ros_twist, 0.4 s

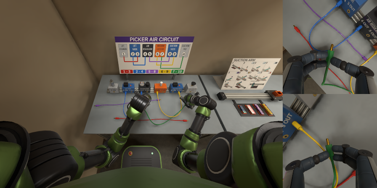R 485 -372 70, 26 -13 -96, -70 -71 -10, 6, tips 0 -10 126, 12 13 131, -12 13 130. L 431 5 150, 23 22 -95, 70 -71 1, 5, tips 0 10 126, 12 -13 132, -12 -13 130. Base. Head 0 56. Camera 104 -1 773, 56 0 -83, 0 -100 0

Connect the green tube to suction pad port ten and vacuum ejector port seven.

right_twist: {linear: {x: 0.038, y: -0.097, z: -0.009}, angular: {x: 0.12, y: -0.08, z: 0.48}}
right_gripper: {position: 0.000}
right_thumb: {thumb_x: 0.000, thumb_y: 0.000, thumb_z: 0.000}
right_index: {index_x: 0.000, index_y: 0.000, index_z: 0.000}
right_middle: {middle_x: 0.000, middle_y: 0.000, middle_z: 0.000}
left_twist: {linear: {x: 0.093, y: -0.220, z: -0.021}, angular: {x: -0.07, y: -0.04, z: -0.49}}
left_gripper: {position: 0.000}
left_thumb: {thumb_x: 0.000, thumb_y: 0.000, thumb_z: 0.000}
left_index: {index_x: 0.000, index_y: 0.000, index_z: 0.000}
left_middle: {middle_x: 0.000, middle_y: 0.000, middle_z: 0.000}
cmd_vel: {linear: {x: 0.000, y: 0.000}, angular: {z: 0.000}}
head: {pan: 0.00, tilt: 0.00}
